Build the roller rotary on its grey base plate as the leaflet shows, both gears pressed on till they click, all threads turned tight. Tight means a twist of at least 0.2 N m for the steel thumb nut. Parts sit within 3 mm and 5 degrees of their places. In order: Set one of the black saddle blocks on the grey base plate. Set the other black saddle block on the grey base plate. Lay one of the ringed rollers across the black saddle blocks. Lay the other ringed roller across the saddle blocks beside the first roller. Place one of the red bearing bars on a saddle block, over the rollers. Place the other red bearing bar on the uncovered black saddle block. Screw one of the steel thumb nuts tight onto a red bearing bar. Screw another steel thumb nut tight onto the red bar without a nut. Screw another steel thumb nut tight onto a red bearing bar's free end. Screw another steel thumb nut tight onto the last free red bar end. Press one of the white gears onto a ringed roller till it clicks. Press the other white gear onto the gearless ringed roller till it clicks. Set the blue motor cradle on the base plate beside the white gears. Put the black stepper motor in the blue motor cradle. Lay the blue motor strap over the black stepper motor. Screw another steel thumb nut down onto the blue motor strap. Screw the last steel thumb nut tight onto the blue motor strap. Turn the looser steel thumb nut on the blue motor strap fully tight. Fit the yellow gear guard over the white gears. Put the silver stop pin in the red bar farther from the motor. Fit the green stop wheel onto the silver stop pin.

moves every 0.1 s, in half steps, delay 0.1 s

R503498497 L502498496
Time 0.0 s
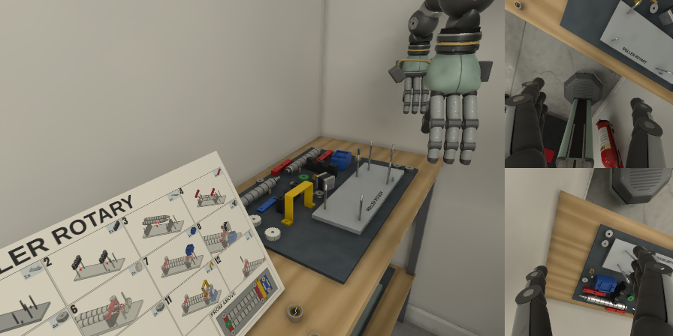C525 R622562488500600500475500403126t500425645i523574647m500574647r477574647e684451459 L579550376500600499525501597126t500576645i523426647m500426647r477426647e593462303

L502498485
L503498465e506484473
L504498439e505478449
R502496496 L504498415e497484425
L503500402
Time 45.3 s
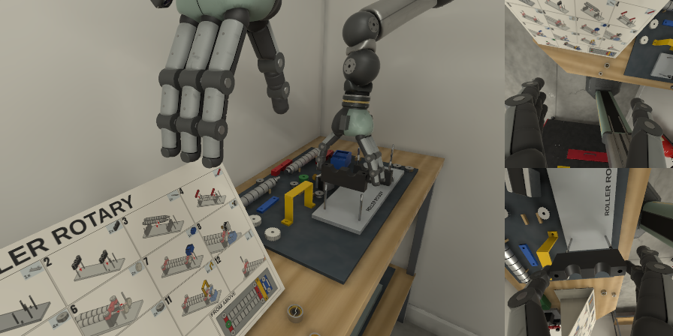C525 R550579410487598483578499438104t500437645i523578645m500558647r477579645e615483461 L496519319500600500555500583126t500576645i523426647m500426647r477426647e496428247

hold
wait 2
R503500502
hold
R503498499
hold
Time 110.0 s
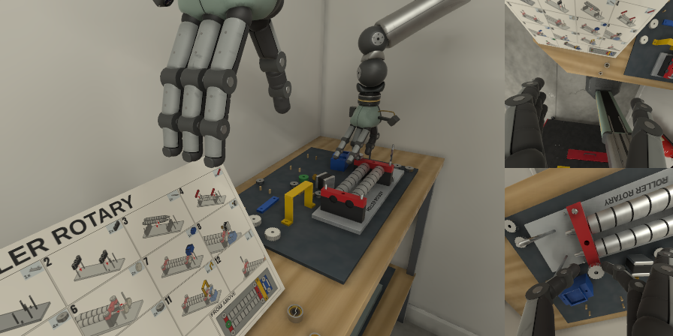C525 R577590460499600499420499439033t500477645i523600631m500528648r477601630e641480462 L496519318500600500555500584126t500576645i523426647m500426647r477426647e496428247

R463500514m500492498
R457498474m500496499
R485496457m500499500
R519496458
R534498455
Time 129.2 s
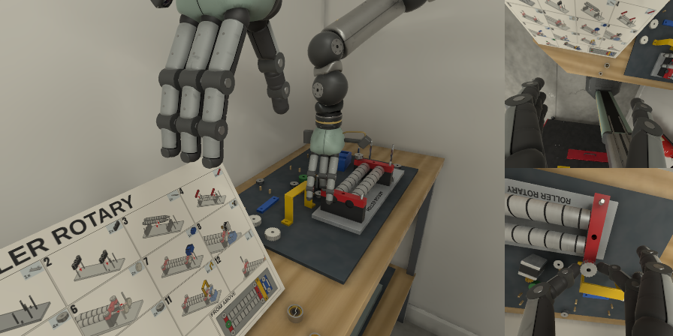C525 R541590416501600499460500409024t500479645i523578645m500520647r477577645e594484453 L496519318500600500555500583126t500576645i523426647m500426647r477426647e496428247

R512498511i500503498m500502500r500503499
R492498523i500506497r500506498
R472498530
R458498527m500496499
R460498494m500491498
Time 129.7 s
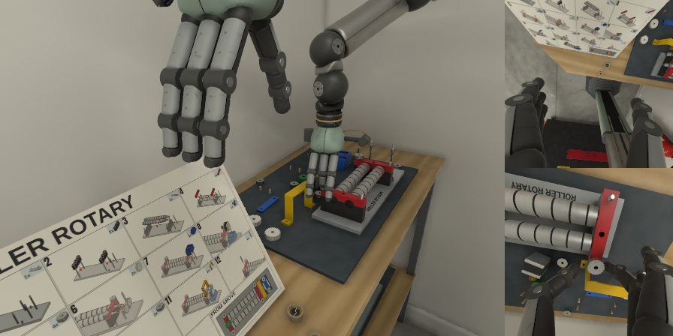C525 R539590420499600499460499408033t500478645i523583643m500528648r477583643e596484454 L496519318500600500555500583126t500576645i523426647m500426647r477426647e496428247

R473498458i500503499r500502498
R506498456t500499500i500510493m500499500r500510493
R538498473i500511493r500513491
R554498477r500513491
R557500472e517498510
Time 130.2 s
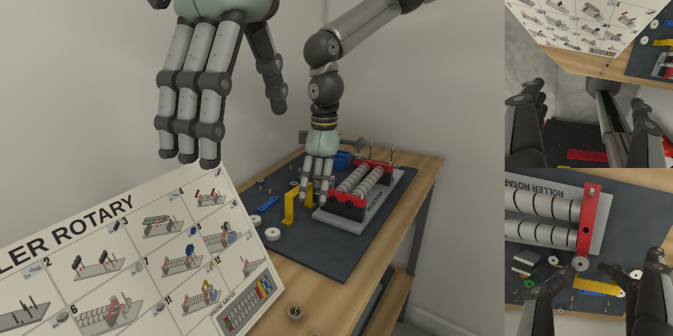C525 R540590414500600500460500408033t500471646i523593637m500521647r477595635e593485452 L495520319500600500555500583126t500576645i523426647m500426647r477426647e496428247

R545498502t500507499i500504497r500504498
R528498541i500504497r500502499
R496500544t500502500i500504497r500502498
R467500527i500504497r500502498
R453498522i500504496r500502498
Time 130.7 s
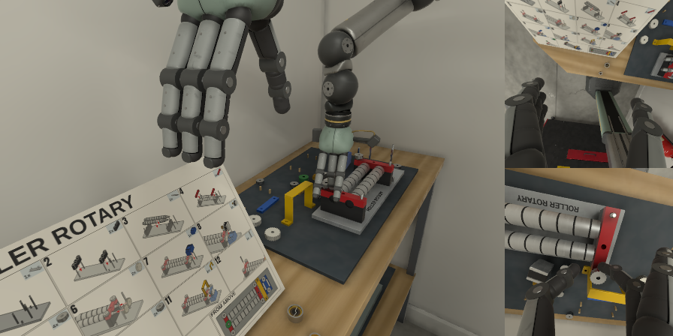C525 R544590418500600499460499408031t500477645i523599633m500526647r477598633e597484454 L496519318500600500555500583126t500576645i523426647m500426647r477426647e496428247

R450498525t500499500r500502498
R461500492i500504497m500492498r500502498
R477498455i500502498
R508498456i500504496m500499500r500503498
R538496473
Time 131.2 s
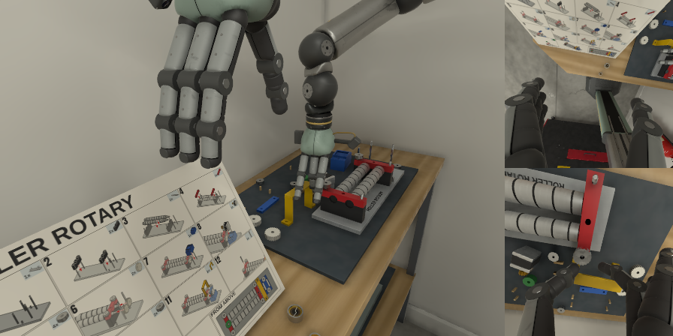C525 R534590415500600499460499408028t500476645i523600631m500521646r477596635e590485451 L495520319500600500555500583126t500576645i523426647m500426647r477426647e496428247

R553498479r500504497
R554500473t500504499r500505496e516498509
R544500504t500507499e524492514
R528498541t500505499e536494518
R496498544t500502500e516494509
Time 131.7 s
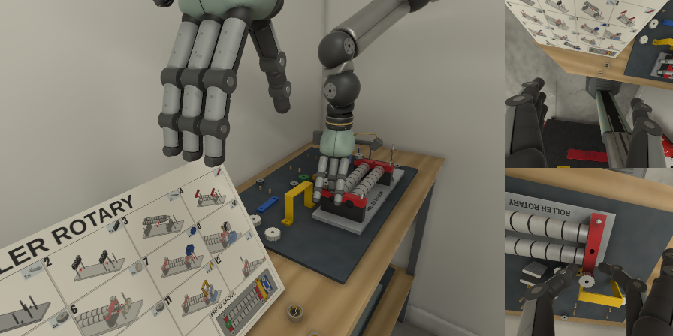C525 R546590414500600500460500408029t500475645i523602629m500522647r477602630e596485454 L496519318500600500555500583126t500576645i523426647m500426647r477426647e496428247

R468500528
R454500520
R451498523
R461500492m500491498
R476498457m500495499
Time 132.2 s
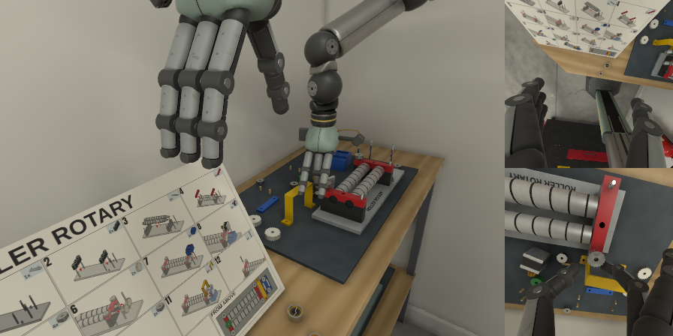C525 R537590421500600499460499409030t500477645i523602629m500524647r477603629e594484453 L495519318500600500555500583126t500576645i523426647m500426647r477426647e496428247

R509498455m500499500
R538496473
R554498477m500501500
R554500473
R544500504t500507498
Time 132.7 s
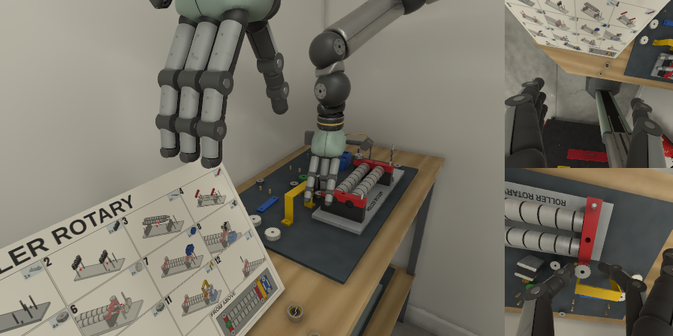C525 R543590412499600500460499408031t500473646i523602629m500522647r477603629e594486453 L496519319500600500555500583126t500576645i523426647m500426647r477426647e496428247

R528498541
R496500544t500502499e510486508
R467500527e477490492
R454498520t500499500
R451498523
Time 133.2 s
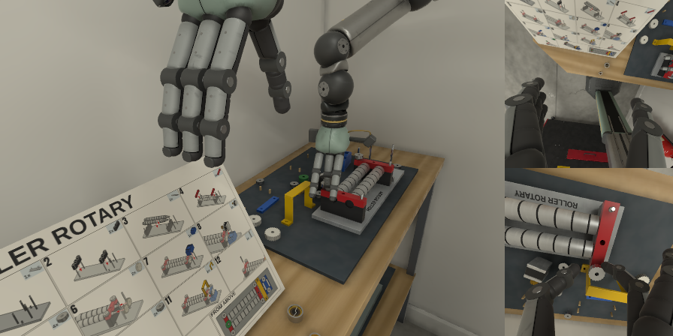C525 R542590419500600499460499408034t500477645i523602629m500528648r477603629e597484454 L496519318500600500555500583126t500576645i523426647m500426647r477426647e496428247

R461500492m500491498
R476498457m500495499
R508498456m500499500
R538498473
R552498476
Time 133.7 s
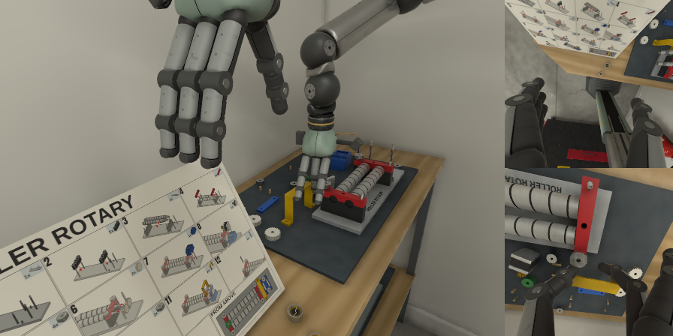C525 R537590415499600500460500409032t500472646i523602629m500522647r477603629e591485452 L495520318500600500555500583126t500576645i523426647m500426647r477426647e496428247

R556498474t500505499
R544498504t500508499
R528500541
R496500544t500502500
R468500528e479488493
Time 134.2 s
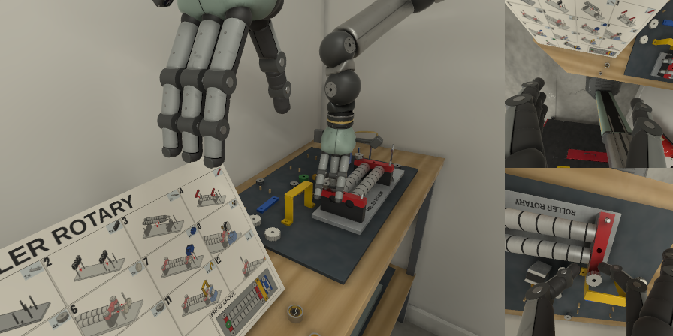C525 R545590418500600499460499408027t500477645i523602629m500522647r477603629e599485455 L496519318500600500555500583126t500576645i523426647m500426647r477426647e496428247

R454498520t500499500e465492485
R452498528
R473500519m500491498
Rm500495499
Rm500499500
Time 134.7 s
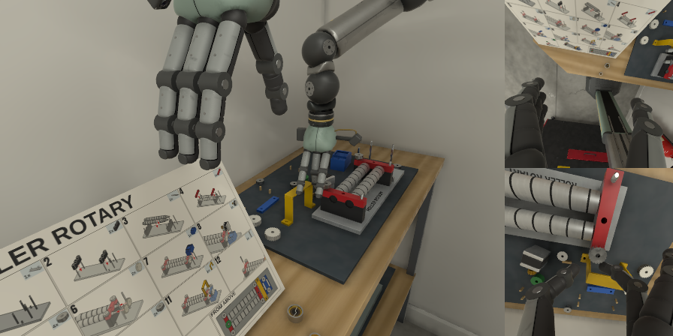C525 R537590422500600499460499408028t500477645i523602629m500522647r477603629e594484453 L495520318500600500555500583126t500576645i523426647m500426647r477426647e496428247

R504496500
R500498496
R489500471
R484500447
R506498456
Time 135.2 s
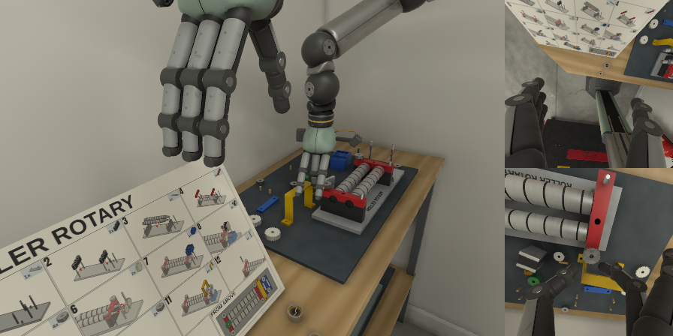C525 R535590417500600499460499409028t500476645i523602629m500522647r477603629e590485451 L496519319500600500555500583126t500576645i523426647m500426647r477426647e496428247

R535498474
R553500479
R558500475t500505499
R546498503t500507499
R529498539t500506499e533488518
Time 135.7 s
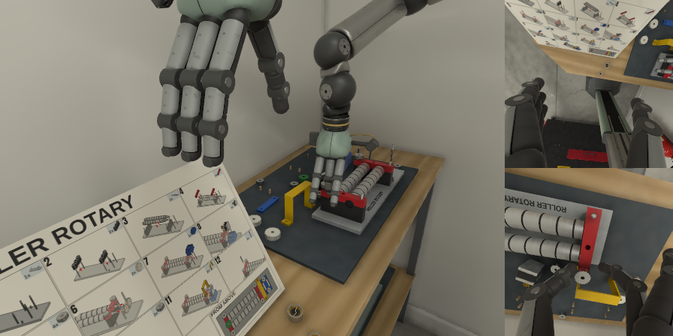C525 R545590413499600500460499408029t500475645i523602629m500522647r477603629e596486454 L496519319500600500555500583126t500576645i523426647m500426647r477426647e496428247

R496500544t500502500
R467500527
R454498520t500499500
R451498523
R461500492m500491498
